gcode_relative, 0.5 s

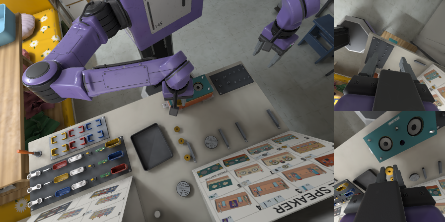R 422 -166 122, 0 0 -100, 50 87 0, 22. L 466 198 141, 0 0 -100, 100 5 0, 63. Base. Camera 643 -291 685, -36 11 -93, 54 83 -11

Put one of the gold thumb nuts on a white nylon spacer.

T1 G91 G1 X-16.7 Y-4.8 Z7.5 A0.0 B-0.1 C53.0 S0.0
